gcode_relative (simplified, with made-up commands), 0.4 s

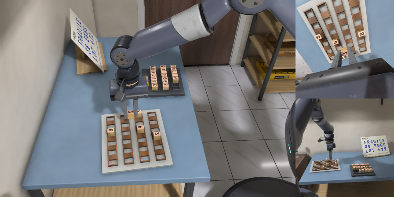R 648 60 79, -1 0 -100, 92 40 -1, 21. Camera 406 643 698, 22 -71 -67, -96 -29 -1

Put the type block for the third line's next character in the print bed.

G91 G1 X-32.2 Y-81.7 Z0.5 A-0.1 B0.2 C-1.3 S11.2
